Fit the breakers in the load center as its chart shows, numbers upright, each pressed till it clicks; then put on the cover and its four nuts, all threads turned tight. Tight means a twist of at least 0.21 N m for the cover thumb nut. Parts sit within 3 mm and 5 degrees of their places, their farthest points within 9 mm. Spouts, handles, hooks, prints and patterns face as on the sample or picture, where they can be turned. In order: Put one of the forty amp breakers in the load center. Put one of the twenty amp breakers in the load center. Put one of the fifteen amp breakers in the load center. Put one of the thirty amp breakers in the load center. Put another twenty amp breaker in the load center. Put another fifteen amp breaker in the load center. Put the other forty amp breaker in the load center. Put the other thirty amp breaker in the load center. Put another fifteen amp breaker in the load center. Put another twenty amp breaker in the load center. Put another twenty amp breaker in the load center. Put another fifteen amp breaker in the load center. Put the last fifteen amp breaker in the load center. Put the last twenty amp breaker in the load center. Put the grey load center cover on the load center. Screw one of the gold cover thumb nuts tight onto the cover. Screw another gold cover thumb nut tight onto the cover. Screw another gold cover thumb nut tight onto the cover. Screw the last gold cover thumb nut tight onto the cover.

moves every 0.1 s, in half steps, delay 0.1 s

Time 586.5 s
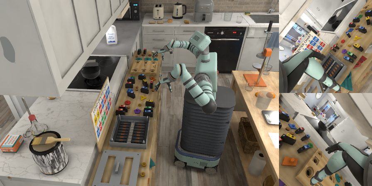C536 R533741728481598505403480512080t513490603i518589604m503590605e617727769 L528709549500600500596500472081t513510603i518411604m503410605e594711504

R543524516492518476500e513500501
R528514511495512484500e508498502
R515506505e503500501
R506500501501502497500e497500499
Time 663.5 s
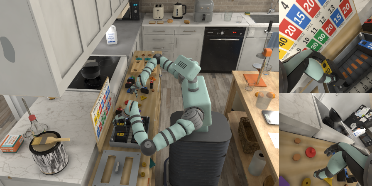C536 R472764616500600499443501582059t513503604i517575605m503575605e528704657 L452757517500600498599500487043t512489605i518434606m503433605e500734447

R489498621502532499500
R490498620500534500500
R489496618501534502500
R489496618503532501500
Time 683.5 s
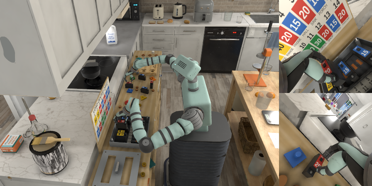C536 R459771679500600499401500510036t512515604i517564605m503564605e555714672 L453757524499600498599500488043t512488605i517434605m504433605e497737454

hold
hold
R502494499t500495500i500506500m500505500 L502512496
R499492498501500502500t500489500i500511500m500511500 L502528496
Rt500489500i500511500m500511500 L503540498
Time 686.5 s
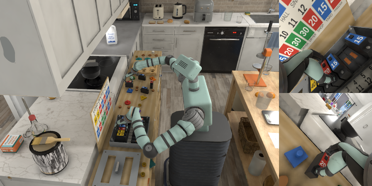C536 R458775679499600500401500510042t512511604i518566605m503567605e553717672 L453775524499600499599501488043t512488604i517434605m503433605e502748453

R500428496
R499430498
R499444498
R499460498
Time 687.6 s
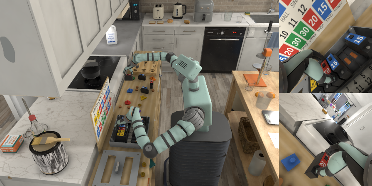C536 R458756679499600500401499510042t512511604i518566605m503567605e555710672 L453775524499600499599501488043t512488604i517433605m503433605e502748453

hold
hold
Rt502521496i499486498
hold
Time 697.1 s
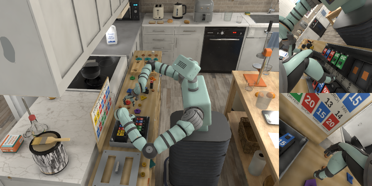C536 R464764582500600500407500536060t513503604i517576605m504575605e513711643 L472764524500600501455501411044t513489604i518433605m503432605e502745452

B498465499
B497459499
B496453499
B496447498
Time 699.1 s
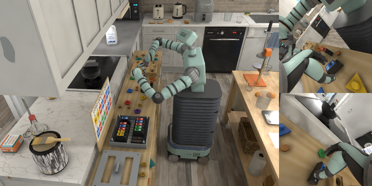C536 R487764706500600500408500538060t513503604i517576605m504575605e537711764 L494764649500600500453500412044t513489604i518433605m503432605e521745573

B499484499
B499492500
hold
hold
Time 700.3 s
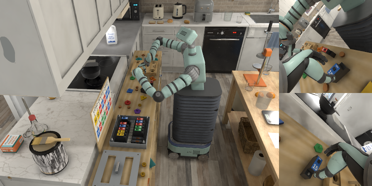C536 R490769714500600500408500539060t513503604i517576605m504575605e540713774 L496769656500600500452500412044t513489604i518433605m503432605e523748582

hold
R503498501
hold
R503500501t500504500i500498500m500497500 L502498499t500497500i500503500m500503500
R502516499t500506500i500496500m500495500 L502508499t500495500i500505500m500505500
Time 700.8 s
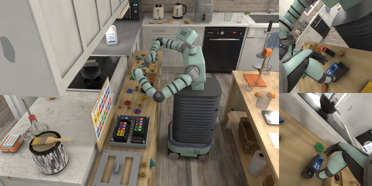C536 R490771714500600500408500539060t513503604i517576605m504575605e540715774 L496771657500600500452500412044t513489604i518433605m503432605e524749583

R503530498t500506500i500496500m500495500 L503518498t500495500
R503530498t500506500i500496500m500495500 L502522499t500495500i500505500m500505500
R502520499t500505500i500496500m500495500 L503522501t500496500i500505500m500505500
R503510501t500505500i500496500m500495500 L503520501t500496500m500505500
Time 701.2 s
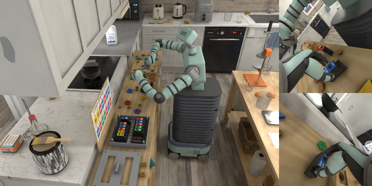C536 R490777714500600500408500539048t513510604i517571605m504569605e539718773 L496775656500600500452500412032t513483604i518438605m503438605e525751583

R503502501t500499500i500495500m500499500 L503518501t500496500i500504500m500505500
Ri500495500 L503512501t500496500i500504500m500505500
R502500499t500505500i500498500m500498500 Lt500496500i500504500m500505500
Rt501514499i500494499m500495499 L502498499t500498500i500505500m500499500
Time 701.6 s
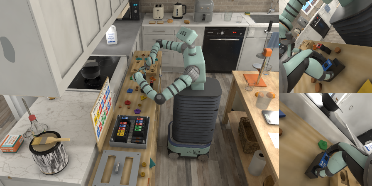C536 R490778714500600500408500539046t513509604i517567606m504568606e539720773 L496779657500600500452500412023t513479605i518443605m503444605e526754583

R503496501t502522496i500490498m500493498 Lt500497499i500502499m500501499
R503480501t502522496i500488498m500493498 Lt501489497i500506498m500503498
R500460500t501522496i500487498m500491498 L502494499t502481494i499510497m500506498
R502440499 L503472501t502480494i499512496m500507498
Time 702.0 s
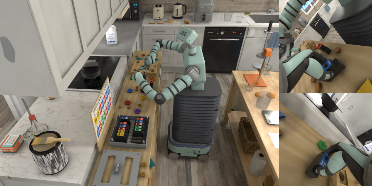C536 R490776714500600500408500539043t513512604i518567605m504568605e539719774 L496779656500600500452500412021t513478604i518445605m503444605e526754583

R503424498 L503446501
R502418492500496500500 L503422501i500513496
R501424478500490500500 L503410501t501481494e476448503
R494452449500476500500 L503418501e480454506
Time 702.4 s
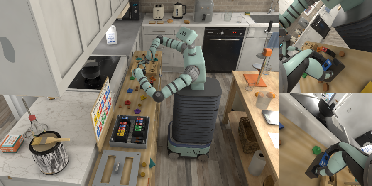C536 R490762713500600500408500538042t513512604i518567605m504567605e540709774 L496769656500600500452500412020t513477604i517445605m503445605e523747582

R487480428500464500500 L502438499
R488492436500468500500 L502466499
R493496455500476500500 L502488499
R499498477
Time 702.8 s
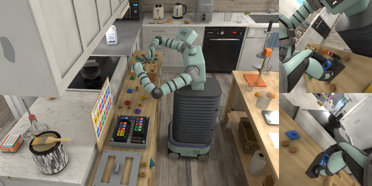C536 R487756700500600500401500516042t513512604i518567605m504567605e536709768 L496756656500600500452500412020t513477604i518445605m503445605e520739582

R503496493499496503500
hold
L503496501
hold
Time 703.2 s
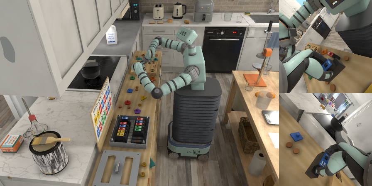C536 R487756698499600500401499512042t513512604i518567605m504567605e535710766 L496756656500600500452500412020t513477604i518445605m503445605e520739582

B500504500
B501510500
B501517500
B502523500
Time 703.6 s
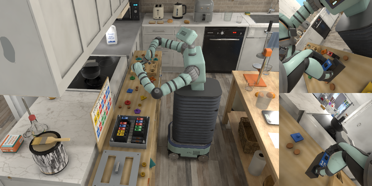C536 R487756697499600500401499512042t513512604i518567605m504567605e534710764 L495756655500600500452500412020t513477604i518445605m503445605e520739580

B503530499
B503536499
B503542500
B504547500
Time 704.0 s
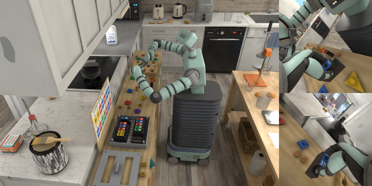C536 R483756681500600500401500512042t513512604i518567605m504567605e532710752 L492756640500600500452500412020t513477604i518445605m503445605e517739568

B504552499
B504557499
B505561500
B505564500
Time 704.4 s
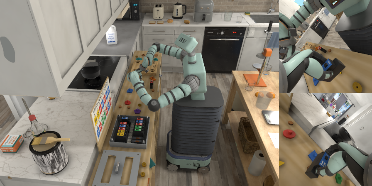C536 R479756658499600500401499512042t513512604i518567605m504567605e528710729 L488756617500600500452500412020t513477604i518445605m503445605e512739545

B505566499
B505568499
B505570499
B506570499
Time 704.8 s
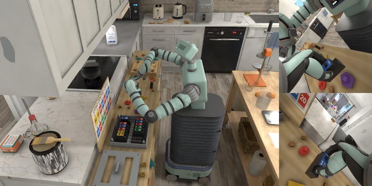C536 R473756628500600500401500512042t513512604i518567605m504567605e522710700 L482756587500600500452500412020t513477604i518445605m503445605e506739516

B506570500
B505570500
B505568499
B505566499
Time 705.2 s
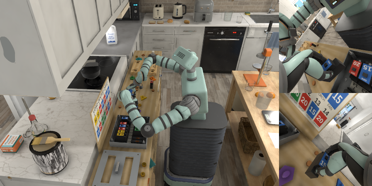C536 R467756597500600500401500512042t513512604i518567605m504567605e516710669 L475756556500600500451500413020t513477604i518445605m503445605e500739485

B505563500
B505559500
B505555499
B504551499
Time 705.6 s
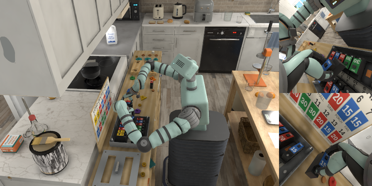C536 R461756570499600500401499513042t513512604i518567605m504567605e510710642 L469756529500600500451500413020t513477604i518445605m503445605e494739458

B503546499
B503540500
B503534500
B502529500
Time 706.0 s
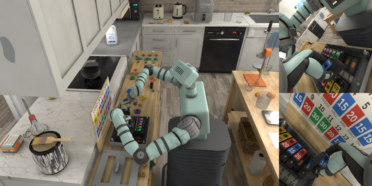C536 R457756551499600500401499513042t513512604i518567605m504567605e506710621 L465756509500600500451500413020t513477604i518445605m503445605e490739438

B502522499
B501515500
B501508500
hold
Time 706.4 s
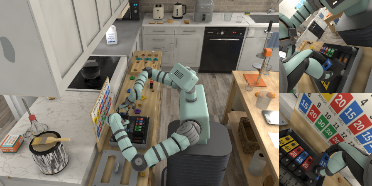C536 R455756543500600500401500513042t513512604i518567605m504567605e504710611 L464756501500600500451500413020t513477604i518445605m503445605e487739428

hold
hold
hold
hold
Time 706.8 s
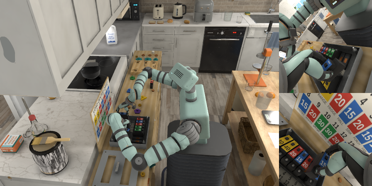C536 R455756543499600500401499513042t513512604i518567605m504567605e504710611 L464756502500600500451500413020t513477604i518445605m503445605e487739427

hold
hold
hold
R504502510
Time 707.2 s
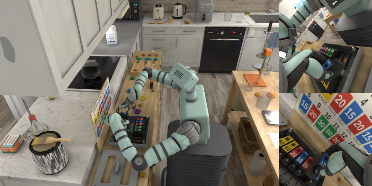C536 R455756542499600500401499513042t513512604i518567605m504567605e504710611 L463756501500600500451500413020t513477604i518445605m503445605e487739427

R505508516500498500500
R505506511
R503500505
hold
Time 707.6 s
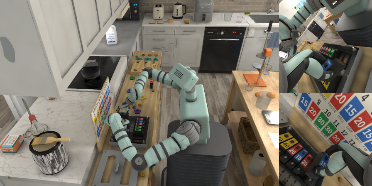C536 R455758545500600500401500512042t513512604i518567605m504567605e505711613 L463756501500600500451500413020t513477604i518445605m503445605e487739427

hold
R502510499
R501524497498500501500
R502538499
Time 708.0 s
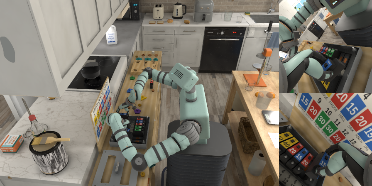C536 R455760545500600500401500512042t513512604i518567605m504567605e505712613 L464756501500600500451500413020t513477604i518445605m503445605e487739427

R503548501
R503546501
R504534500
R503520498
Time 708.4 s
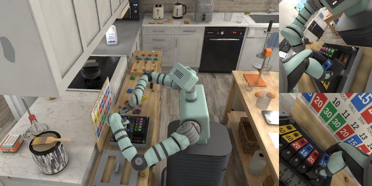C536 R455770545499600499401500512042t513512604i518567605m504567605e505719613 L463756501500600500451500413020t513477604i518445605m503445605e487739427

R502508499
R503500501
hold
hold
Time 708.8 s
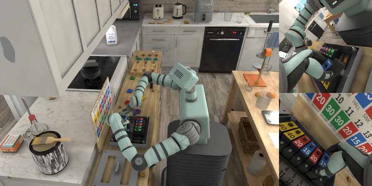C536 R455772544499600499401499512042t513512604i518567605m504567605e505721612 L463756501500600500451500413020t513477604i518445605m503445605e487739427

R503498501
R503502501
R503506501
R503510501
R503516501
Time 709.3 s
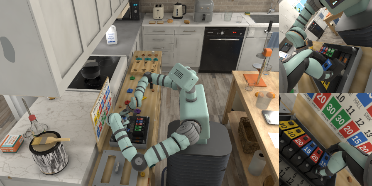C536 R455774545499600499401499512042t513512604i518567605m504567605e505722613 L464756501500600500451500413020t513477604i518445605m503445605e487739427

R503518501
R503520501
R501524502501500497500
R501526502
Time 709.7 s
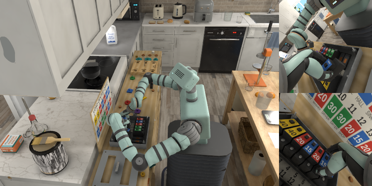C536 R455775544499600499401499512042t512512604i518567605m504567605e505723612 L464756501500600500451500413020t513477604i518445605m503445605e487739427

hold
hold
R503514501t501511499i500493500m500496500 L495496482500482500500
R504504502t500501500i500501500m500500501 L493496459500462500500
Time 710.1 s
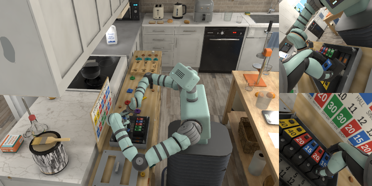C536 R455775544500600499401500512042t512511604i518567605m504567605e505723612 L464756501500600500453500412020t513477604i518445605m503445605e487739427

R503500501t500499500m500501500 L494496435500440500500
R503494501t500499500i500502500m500502500 L493496414500420500500
R506474501t500499500i500503500m500503500 L492494405500412500500e576494403
R508452502500496500500t500498500i500503500m500503500 L494494404500410500500e581484411
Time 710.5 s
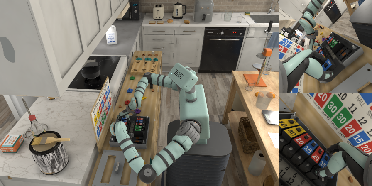C536 R455774545500600499401500512047t513509604i518568605m504568605e505723612 L461756485500600500503500400020t513477604i518445605m503445605e497739410

R524446516500470500500t500493500i500507500m500507500 L494496404500408500500e582470420
R545452533500442500500t500494500 L491498404499408498500e579458431
R558472546500422500500t500496500 L491496407497408499500e574448444
R564490552500408500500 L491496407497408499500e566440458
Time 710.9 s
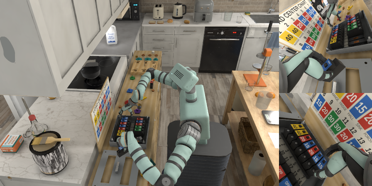C536 R462764549500600500402500482059t513503604i518575605m504575605e511718621 L459756463500600500568500426020t513477604i518445605m503445605e516733391

R566498553500404500500 L491498404500408500500e557436471
R568500552499404498500 L490498402500406500500e545432481
R564500549499404498500 L490498402497406499500e526438493
R560498547499410498500 L489498400497406499500e515454498
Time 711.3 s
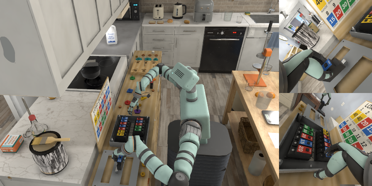C536 R476764561500600501439500421060t513503604i518576605m504576605e531717638 L457755441500600501599500489020t513477604i518445605m503445605e530718384

R550498537499428498500 L488498399499406498500e502470503
R533496526497450499500 L491496399497406499500e494490502
R518498514499472498500 L493498398497406499500
L491496399497406499500
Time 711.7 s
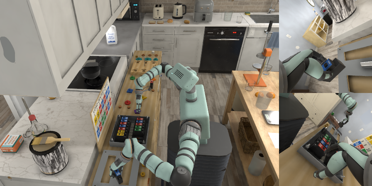C536 R485764568499600499482499402060t513503604i518576605m504576605e539717642 L454755419500600500582500557020t513477604i518445605m503445605e532709384

L491498404497408499500
L492498408499414498500
R503498501 L495498428499432498500
L498498452497452499500
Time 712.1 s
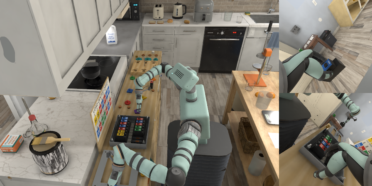C536 R485764568500600500484500401060t513503604i518576605m504576605e539717642 L452755398500600501529499596020t513477604i518445605m503445605e527712386

L499498477497476499500
hold
hold
L503496501500500500500
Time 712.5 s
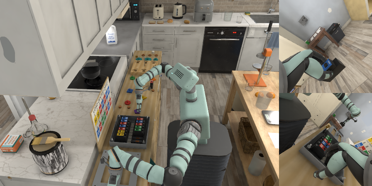C536 R486764568500600500484500401060t513503604i518576605m504576605e539717642 L452756394500600500513500599020t513477604i518445605m503445605e524713387

L503496501
B500498500
B499492500
B498484501
B497475501
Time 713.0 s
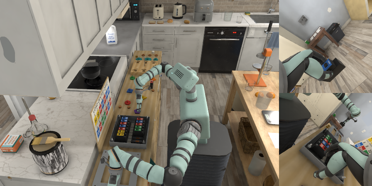C536 R486764569500600500484500401060t513503604i518576605m504576605e539717644 L452756395500600500513500599020t513477604i518445605m503445605e524713388

B497466501
B496459501
B495453501
B494447501
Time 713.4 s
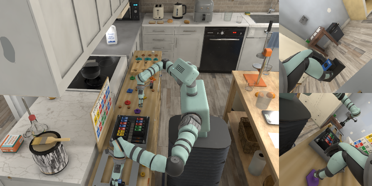C536 R490764586500600500484500401060t513503604i518576605m504576605e543717657 L456756411500600500513500599020t513477604i518445605m503445605e528712402

B494442501
B493438501
B493435501
B493433502
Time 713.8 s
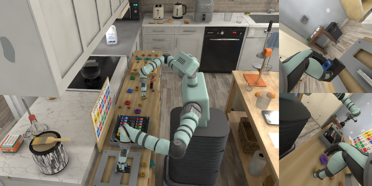C536 R495764607500600500485500401060t513503604i518576605m504576605e548717682 L462756433500600500513500599020t513477604i518445605m503445605e534713427

B493432502
B493433501
B493435501
B493438502
